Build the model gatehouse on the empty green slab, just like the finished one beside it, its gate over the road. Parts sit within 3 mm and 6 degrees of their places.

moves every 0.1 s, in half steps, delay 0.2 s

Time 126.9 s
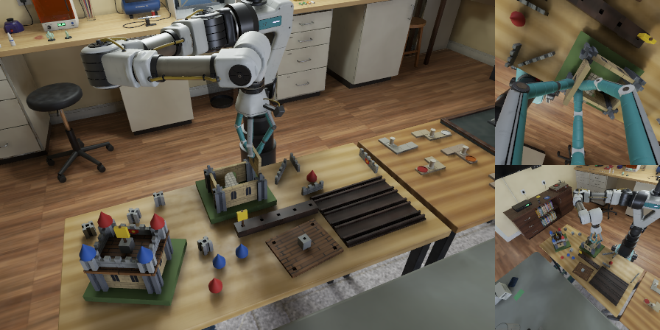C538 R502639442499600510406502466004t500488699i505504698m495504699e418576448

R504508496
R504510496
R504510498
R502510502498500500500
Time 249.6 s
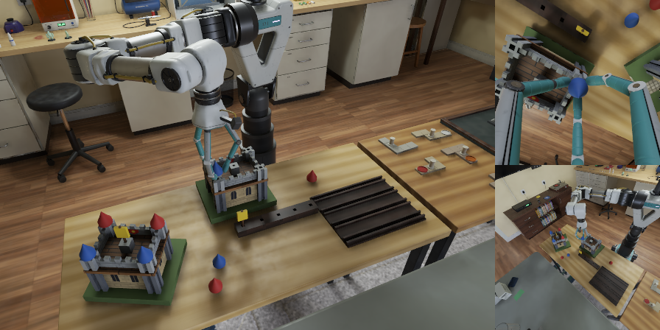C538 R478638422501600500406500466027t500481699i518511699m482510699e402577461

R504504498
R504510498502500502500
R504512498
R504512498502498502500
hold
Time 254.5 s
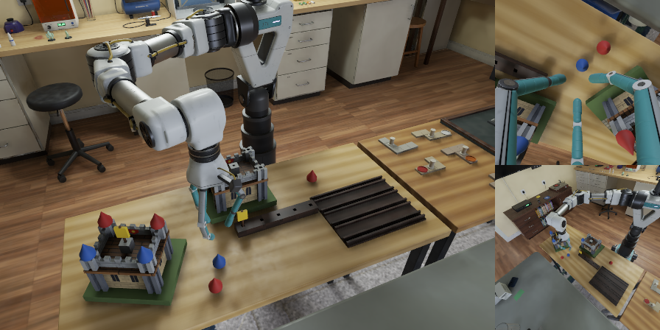C538 R479647380500600501404501473043t500472699i524514699m476514699e422577445

R502548494498502500500e486506507
R504528496
hold
hold
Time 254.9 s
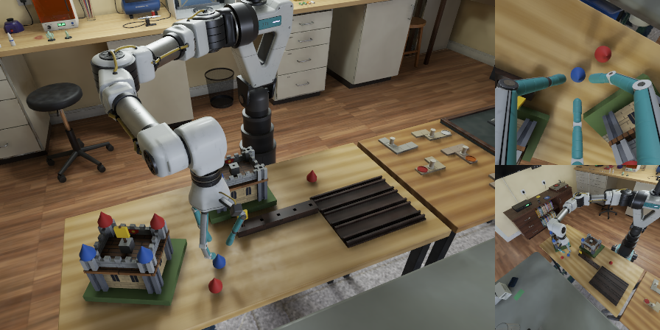C538 R479659378500600500403500475043t500472699i524514699m476514699e424580444

hold
R502516500
R502530500502498502500
R502544500
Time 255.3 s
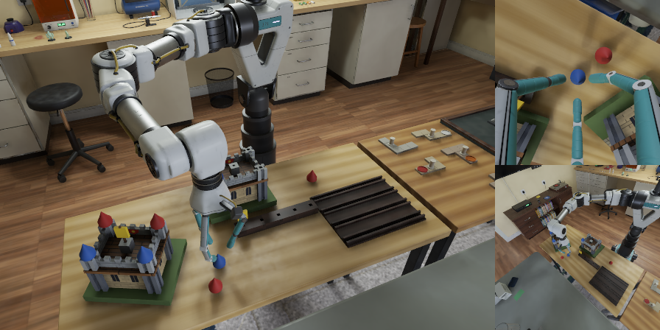C538 R479660378501600500403500475043t500472699i524514699m476514699e424580444

R502550498
R502550498
R502546498
R502538498
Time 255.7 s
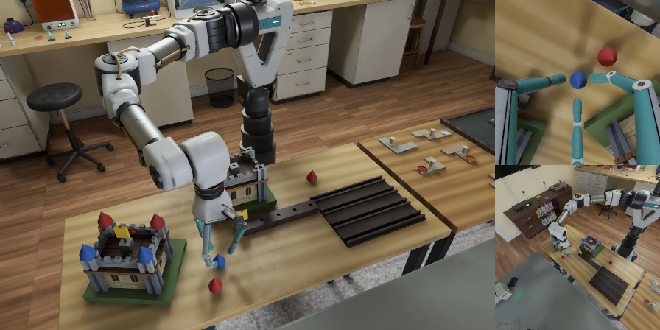C538 R479667378500600501403500474043t500472699i524514699m476514699e425582443

R502528498
R502518498
hold
hold
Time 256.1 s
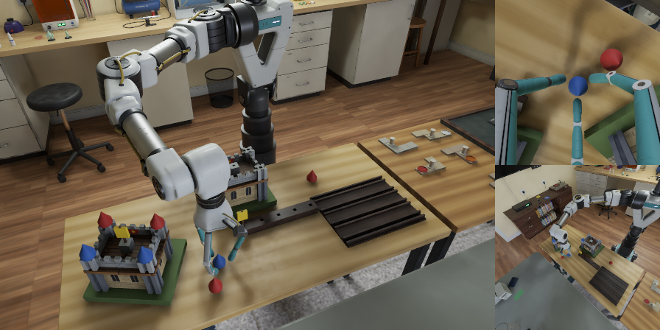C538 R479673378500600501403500474043t500472699i524514699m476514699e425584443

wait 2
Rt500504500i496498500m504498500
hold
Rt500504500
Rt500504500i496498500m503498500
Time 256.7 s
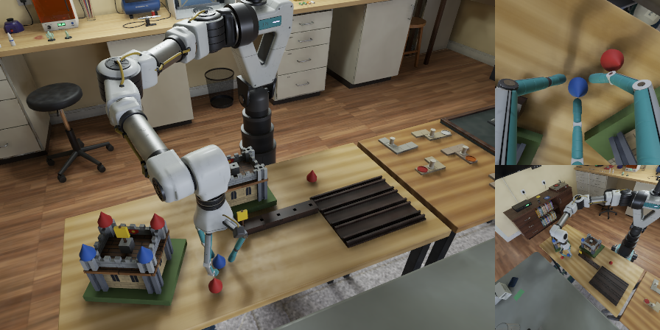C538 R479673378500600501403500474042t500473699i524513699m476513699e425584443

Rt500504500m503498500
Rt500504500i497498500m503498500
Rt500499500i501500500m500501500
Rt500503499i495497499m505498499
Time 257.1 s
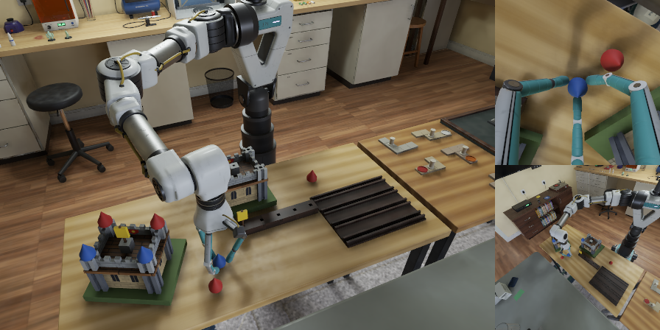C538 R479673378500600501403500474031t500479699i519511699m481511699e425584443

Rt500507498i490494497m510494497
Rt500511497i486492495m514492495
R502494500
R502480500
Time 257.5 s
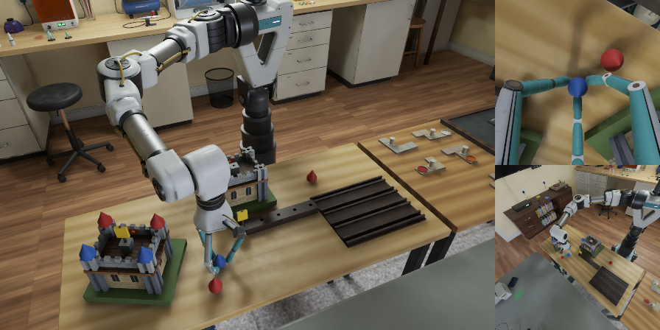C538 R479673378500600501403500474029t500480699i518510699m482510699e425584443

R504460500m512493496
R506444502
R509428511500498500500
R515414521
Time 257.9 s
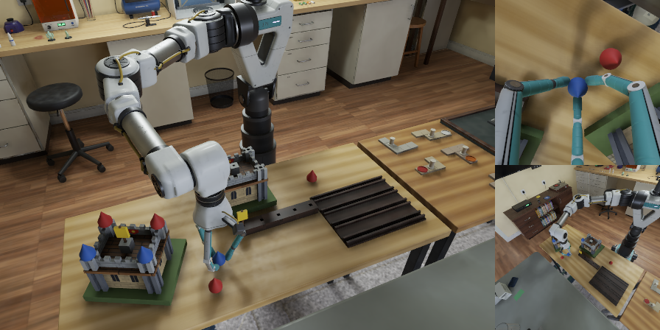C538 R479670378500600500403500474027t500480699i518510699m483510699e425583443

R522404539500496500500
R533402558500496500500
R542410578500494500500e465468524
R551424593
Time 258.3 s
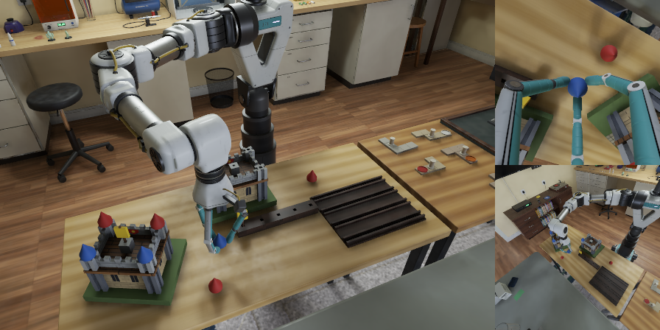C538 R481656381500600500404500473027t500480699i517510699m483510699e422579445

R556442605502494502500
R558458611
R560470613502494500500
R560480611
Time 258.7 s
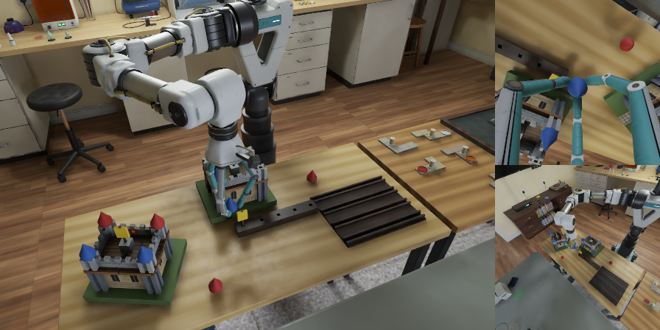C538 R488641396500600499404500470027t500480699i517510699m483510699e419575447

R556488605502496500500
R553494597502496500500e492492506
R546498585e494488506
R540500572
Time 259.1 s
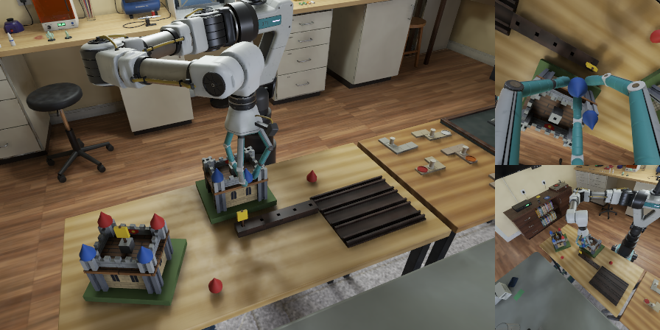C538 R498637416500600499405500468027t500480699i517510699m483510699e419574448

R531504556502498500500
R524512541
R517512525m513494496
hold
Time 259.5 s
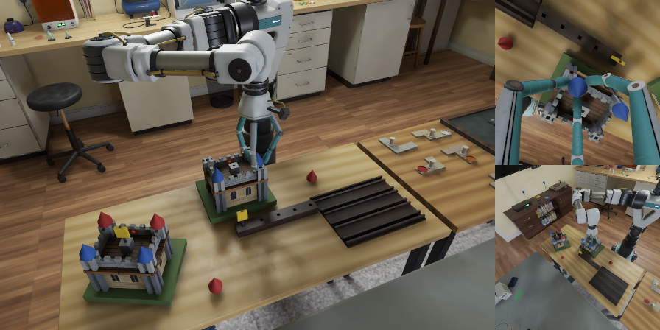C538 R505636429500600499406500466027t500480699i517510699m483510699e421572446

hold
hold
R502504498
hold
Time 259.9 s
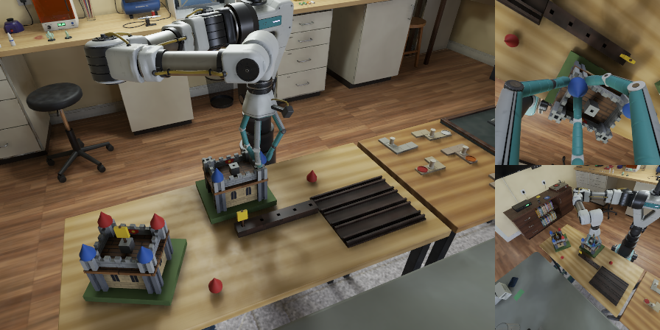C538 R507638433500600500406500466027t500480699i518510699m483510699e422572446

hold
R504506498
R504510496502498500500
R504512496
R502512496
hold
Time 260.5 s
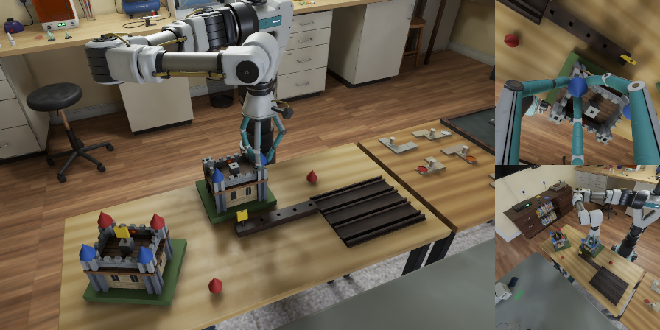C538 R507638432500600501406500465027t500480699i518510699m483510699e422572446

R502508498
hold
R504508500
hold
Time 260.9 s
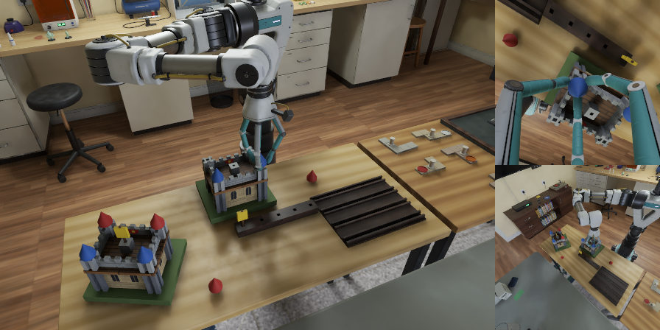C538 R507640432500600501406500465027t500480699i518510699m483510699e422573446

R504508500
R502508498
R502510498
R502512498
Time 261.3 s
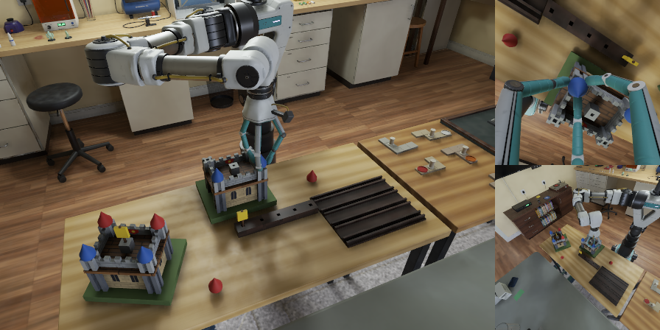C538 R507640432500600501406500465027t500480699i518510699m483510699e422573446

R504512498
R504510498
R502508498
R502506498
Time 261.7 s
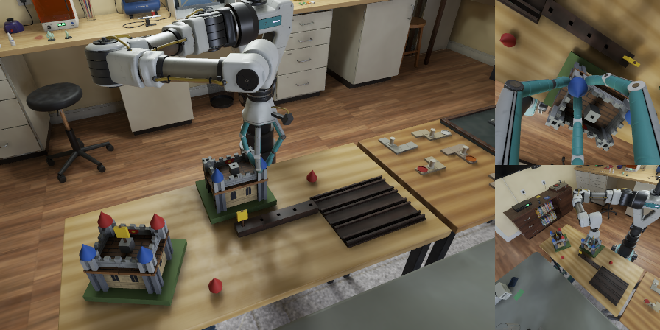C538 R507642432500600501406500465027t500480699i518510699m483510699e422574446

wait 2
Rt500505499i493496498m507496498
Rt500501500i499500500m501500500
Rt500499500i501500500m499500500
Rt500498500i501501500m499501500
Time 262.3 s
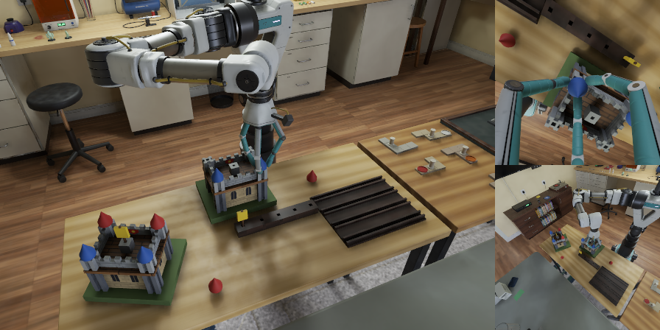C538 R507643432500600501406500465030t500479699i519510699m482511699e422574446

Rt500498500i502501500m498501500
Rt500497500i502501500m498501500
Rt500492500i507504500m493504500
Rt500492500m493504500
Ri505503500
Ri502502500
R504496500
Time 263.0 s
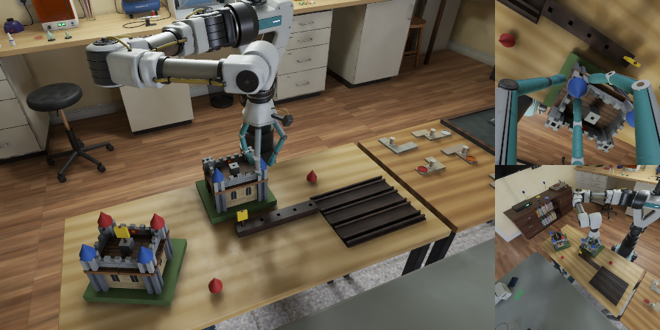C538 R507643432500600501406500465045t500471699i525514699m475514699e422574446

R504482500t500499500
R504464498
R502448498
R516448505500502500500
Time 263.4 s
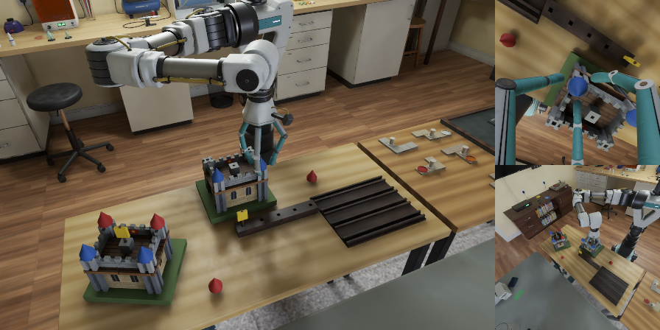C538 R507642432500600501406500465049t500469699i527516699m473516699e422573446

R545464522
R576486538500504500500e545476478
R599502551500504502500
R611512558500506500500
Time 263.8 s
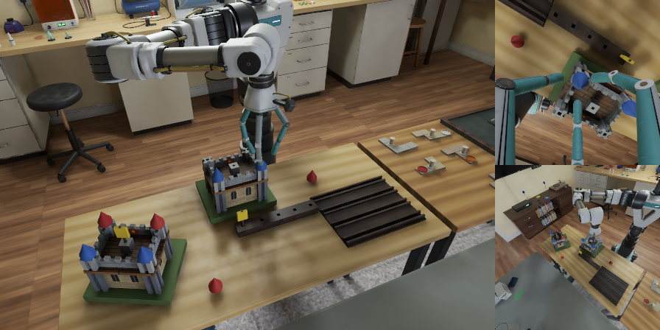C538 R509633434500600501406501466050t500468699i527516699m473516699e424571445

R613522562500506500500
R611536560500508500500e588490471
R603550556500508500500
R592564549
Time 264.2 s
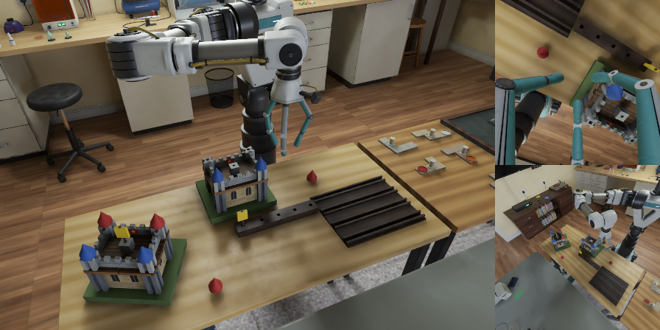C538 R526634443500600501405500469050t500468699i527516699m473516699e440568438

R574576538500506498500
R555582527
R535582518500504498500
R521574511500504498500
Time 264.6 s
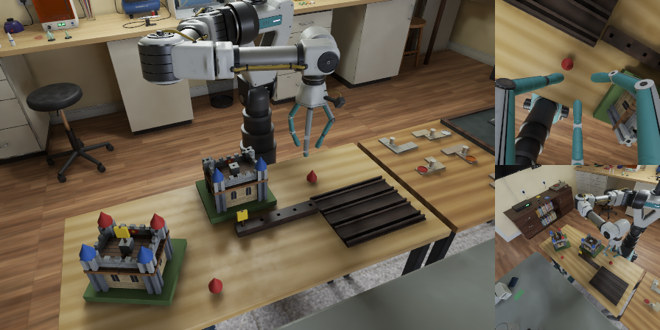C538 R542644452499600500404499472050t500468699i527516699m473516699e458569433

R514564505
R506550500
R504532500
hold
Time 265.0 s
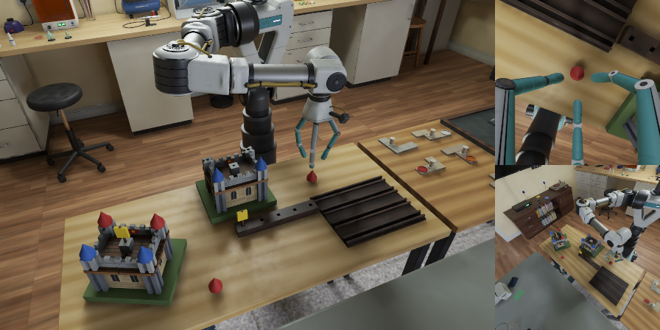C538 R547656455500600500403500475050t500468699i527516699m473516699e463575432

hold
hold
R504516498t500501500i499499500m501499500e492492500
R504530496498500502500i498498500m502499500e500498500
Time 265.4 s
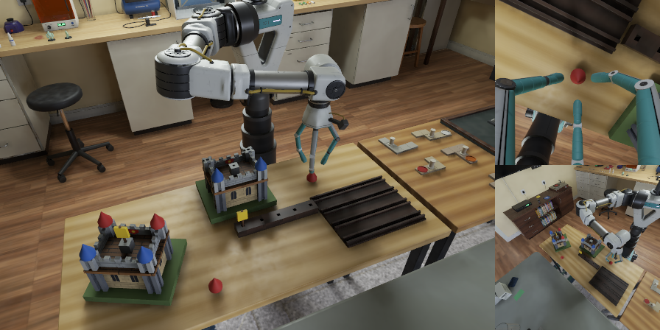C538 R547660455500600500403500475050t500468699i527516699m473516699e463577432

R506544498t500506499i492495498m507496498
R504548498t500503500i498499500m502499500
R502550500t500503500i496498500m504498500
R502546498t500499501i503502501m498501501
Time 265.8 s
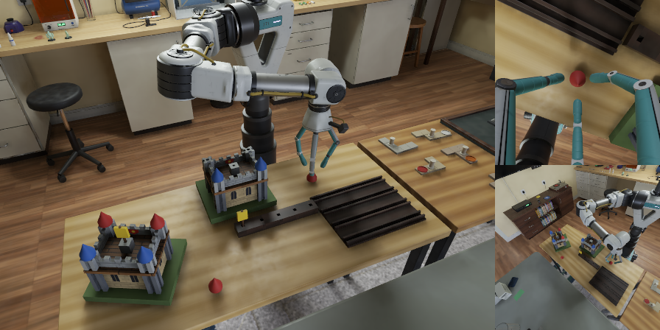C538 R547664454500600500403500475045t500470699i524514699m476514699e464578432

R502538498
R502530498
hold
hold
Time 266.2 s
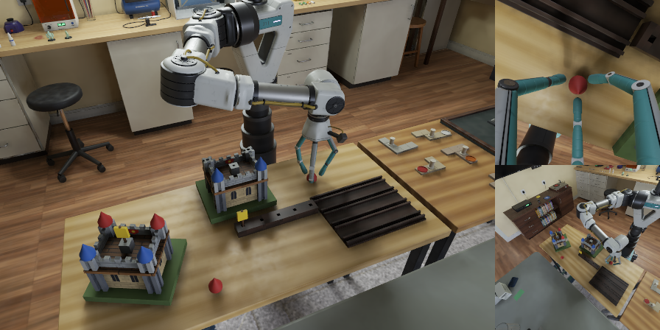C538 R547671454500600499403500475042t500472699i523513699m477513699e465581431

hold
hold
Rt500505500i496498500m503498500
hold
Rt500505500
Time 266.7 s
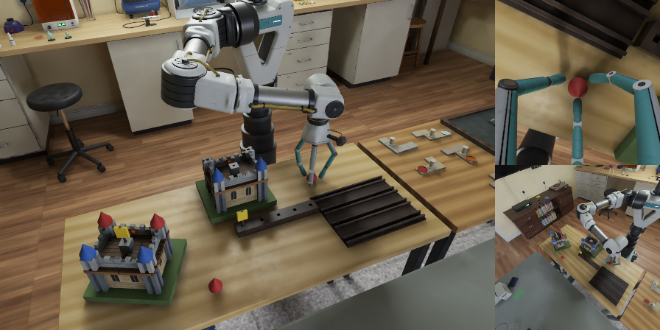C538 R547673454500600499403500475043t500472699i524514699m476514699e465582431

Rt500505500i497498500m503498500
Rt500505500i497498500m503498500
Rt500505500i497498500m503498500
Rt500501500i497498500m499500500
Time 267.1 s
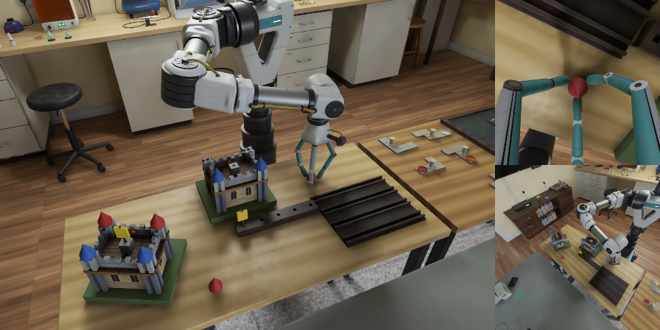C538 R547673454500600499403500475032t500479699i520511699m480511699e465582431

Rt500503499i496498499m504498499
Rt500508497i491495497m510495497
Rm511494497
R504496500
R504482500t500506498i491495497m509494497
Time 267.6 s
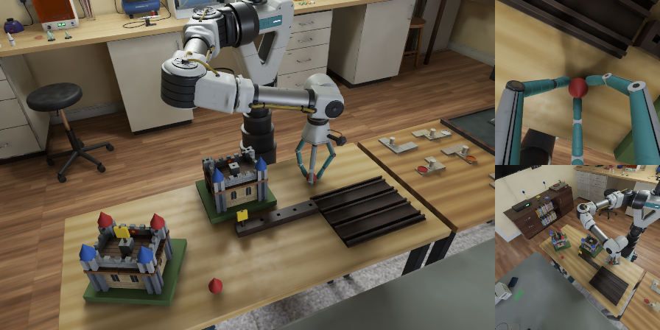C538 R547673454500600499403500475028t500481699i518511699m481511699e465582431

R502464500
R498448498500498500500i491494497
R490434497
R482420495t500507498i490494497m510494497
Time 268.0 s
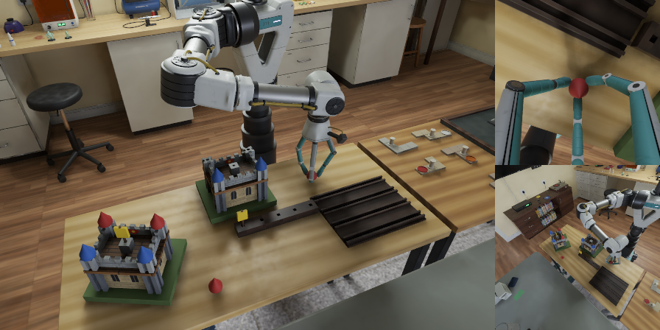C538 R547670455500600499403500475028t500482699i518511699m482511699e465581431

R464412494502498502500e441452509
R444408491502496502500m511493496e421450516
R425414488t500508498e399458523
R409422485500496500500i489494496e382470532
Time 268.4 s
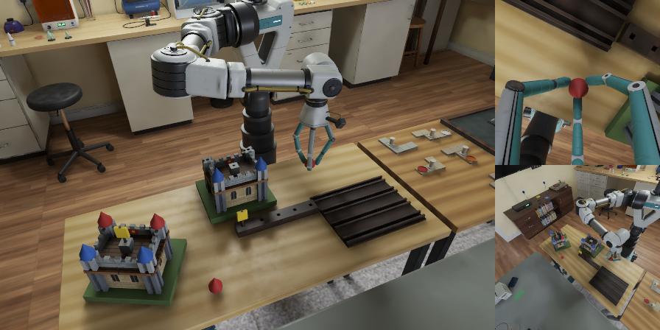C538 R544657454500600499403500474027t500482699i518510699m482511699e460575432

R395438484500496500500e372484541
R387452482i488494496m512493496e363494551
R381464484502496502500t500509498e361502561
R377478483502496502500m513492496e356510572
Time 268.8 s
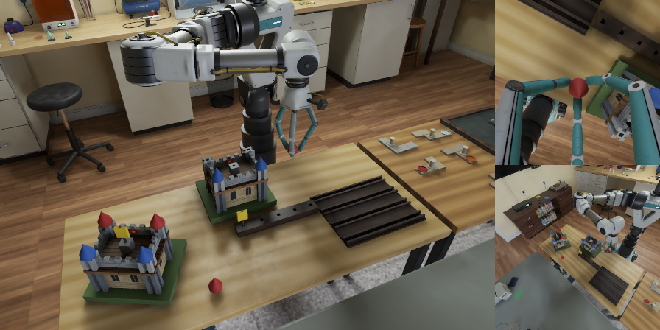C538 R529643452501600499404500472027t500482699i518510699m482511699e443570436

R377486481502496502500i487493496
R375492481500496502500t500509497
R379498481500496502500
R385500482500496502500
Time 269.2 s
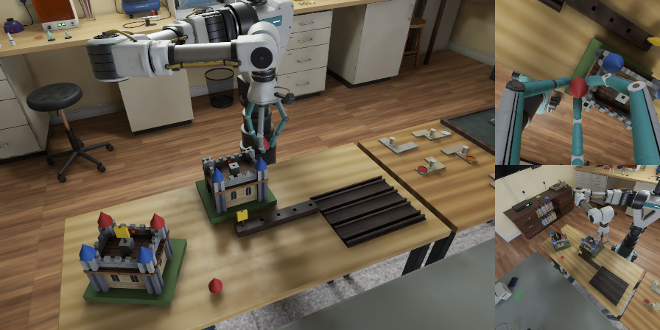C538 R507637449501600500405501469027t500482699i517510699m482510699e420571447

R395502484
R405502485500496502500
R417502488
R431502488
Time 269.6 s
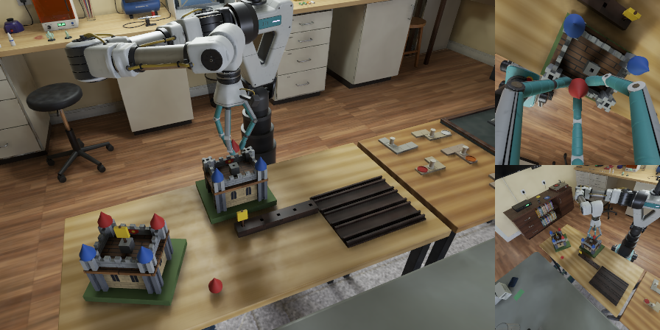C538 R487637446501600500406501467027t500482699i517510699m481510699e402576461

R444504491
R462510492
R478510495
R492508496
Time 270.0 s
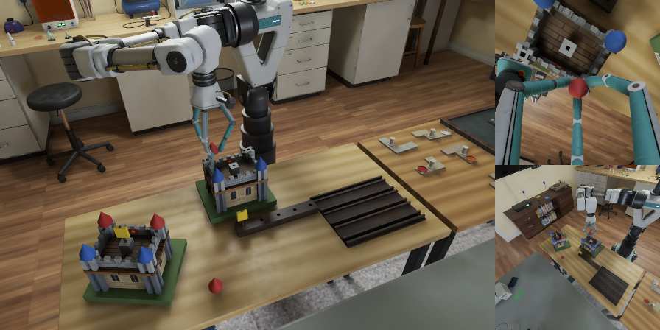C538 R473637444500600500406500466027t500482699i517510699m481510699e393580472

hold
hold
hold
R504504498502500502500m514493496
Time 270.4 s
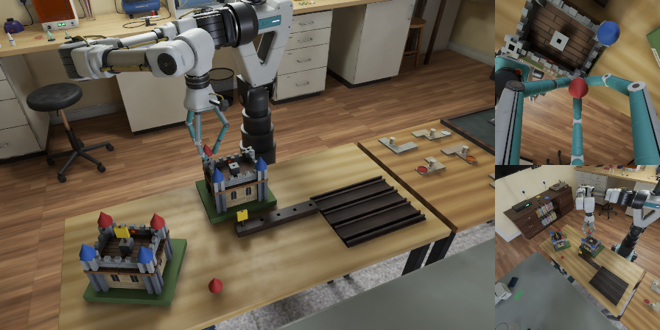C538 R470638443500600500406500466027t500482699i517510699m481510699e391581475

R504506496502498504500
R506508496504498506500
R504508496502498504500
R504506498
R502506500
